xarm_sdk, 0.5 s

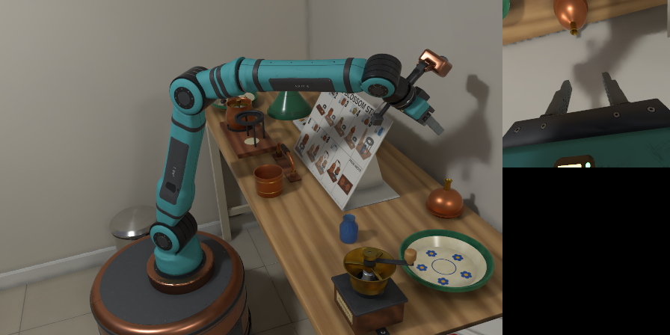R 818 -390 277, 67 9 -73, -15 99 -1, 54. Camera 236 -1487 872, 8 86 -50, 99 -14 -9
arm.set_servo_cartesian([817.8, -390.3, 277.5, -178.9, 42.9, -170.3])
arm.set_gripper_position(416)

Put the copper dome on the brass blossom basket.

arm.set_servo_cartesian([842.8, -401.4, 153.5, -179.3, 45.0, -174.6])
